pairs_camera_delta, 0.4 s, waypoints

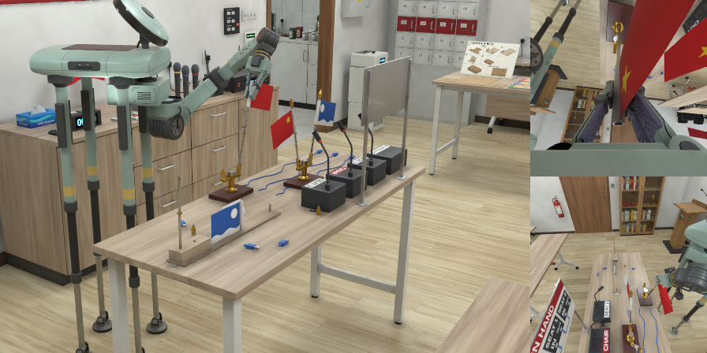R -59 -317 2497, -28 92 -28, 92 18 -36, 12. Base. Camera 1625, 1 -95 -31

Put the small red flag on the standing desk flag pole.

position x=-8 y=+43 z=+3 rotation rx=+0.7 ry=+0.1 rz=-0.1 grip=-6 | base forward=+0 left=+0 turn_left=+0.0
